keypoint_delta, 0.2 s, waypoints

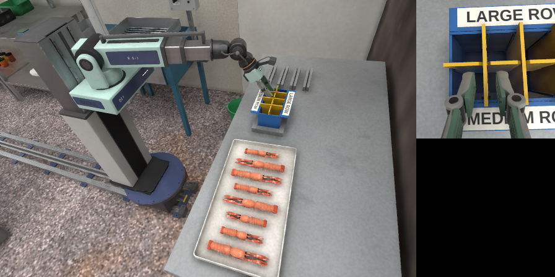R 161 692 875, 52 83 -21, -37 0 -93, 24. Base. Camera 799, -11 73 67, 99 15 0

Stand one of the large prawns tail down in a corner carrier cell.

R496489501
